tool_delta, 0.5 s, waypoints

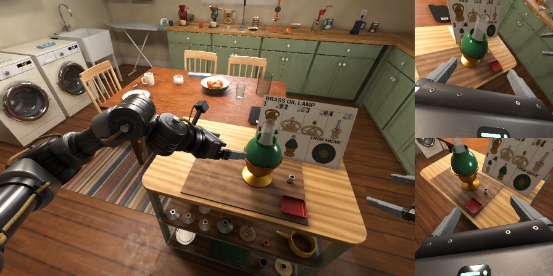R 479 439 296, -38 54 75, 84 -14 52, 110. L 61 382 411, 72 54 42, 57 -12 -81, 110. Camera 725, 0 65 76, 100 0 0

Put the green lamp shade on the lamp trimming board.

R500500500500500500500 L542476701535505494500
